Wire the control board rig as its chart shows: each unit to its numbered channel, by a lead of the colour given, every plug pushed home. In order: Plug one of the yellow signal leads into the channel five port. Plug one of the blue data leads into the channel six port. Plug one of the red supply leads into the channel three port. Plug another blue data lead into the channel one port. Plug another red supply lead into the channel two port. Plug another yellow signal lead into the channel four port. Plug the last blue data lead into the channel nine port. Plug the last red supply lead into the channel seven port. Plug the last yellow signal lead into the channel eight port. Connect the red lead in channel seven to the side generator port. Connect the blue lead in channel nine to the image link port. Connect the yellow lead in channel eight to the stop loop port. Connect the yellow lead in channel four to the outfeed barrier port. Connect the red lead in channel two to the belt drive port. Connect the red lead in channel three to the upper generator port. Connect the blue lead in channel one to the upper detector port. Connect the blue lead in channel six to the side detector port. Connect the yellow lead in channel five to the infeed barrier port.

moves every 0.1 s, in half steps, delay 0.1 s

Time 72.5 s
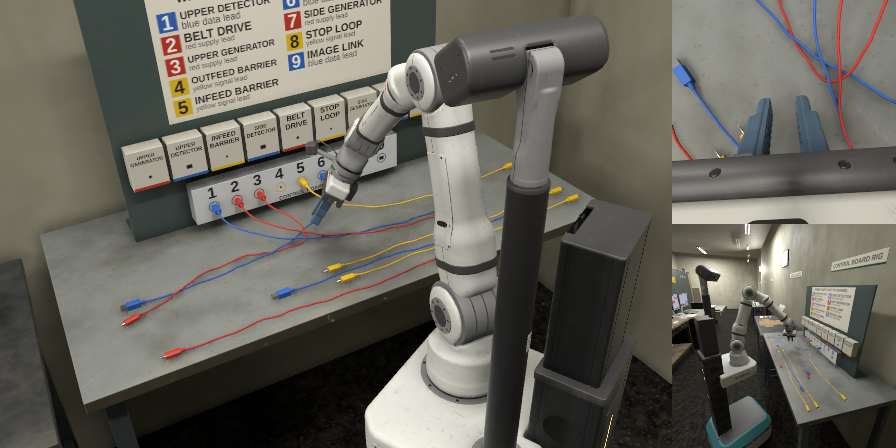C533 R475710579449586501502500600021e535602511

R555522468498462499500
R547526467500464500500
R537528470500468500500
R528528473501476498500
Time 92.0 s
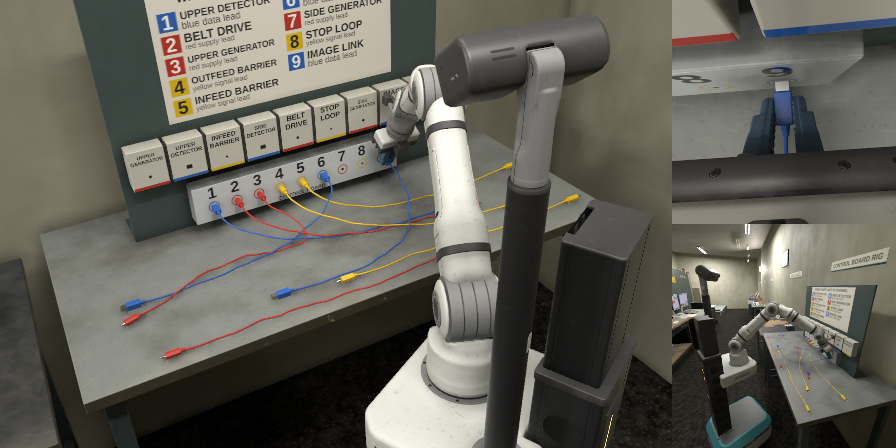C533 R518719665477587544588500547015e540628556

R493500515
R491500516
R490500518
R491500514
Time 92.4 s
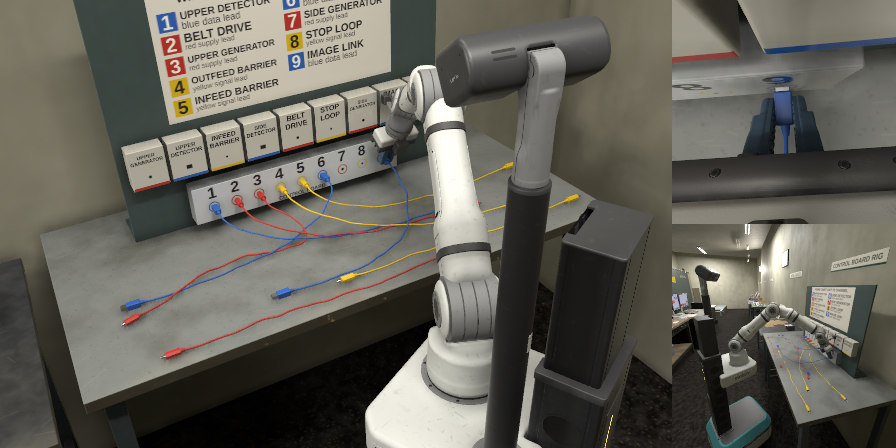C533 R517719666477587543588500547015e540629558

hold
R494500513
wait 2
R496500505
R501500498
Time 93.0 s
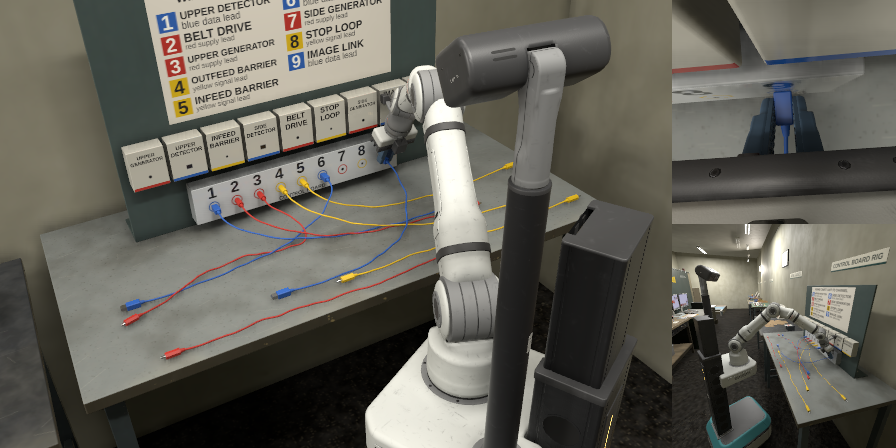C533 R517719667477587543588500547015e540630558

R501500496
hold
hold
R501498496498500499510
R501498496498500499509
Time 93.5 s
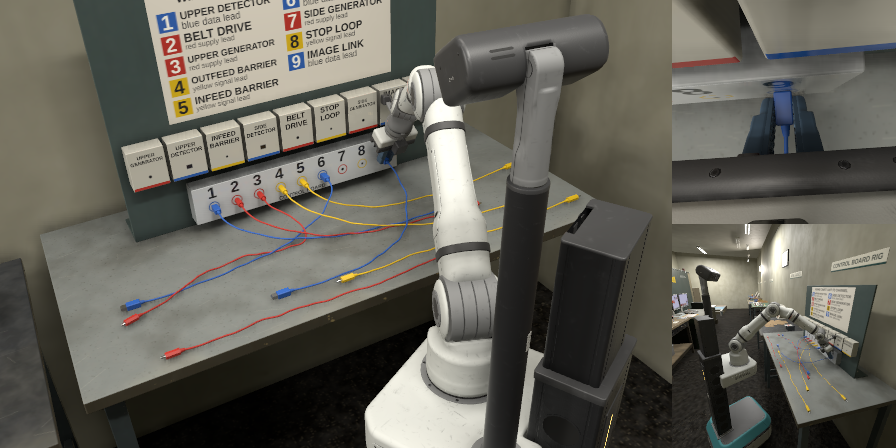C533 R517720667477586545589500546015e540629557

hold
hold
R501498498
R506484489
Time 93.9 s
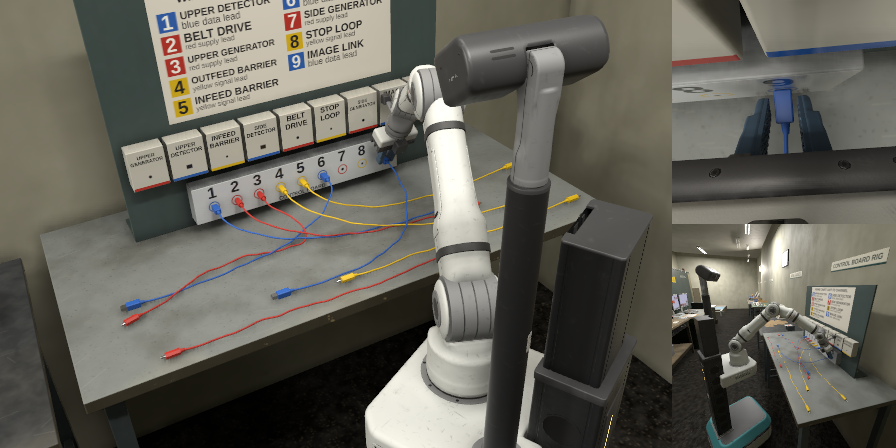C533 R517719666477587544589500546024e540628557

R512466477
R523454455
R531456439
R536464430500512500500
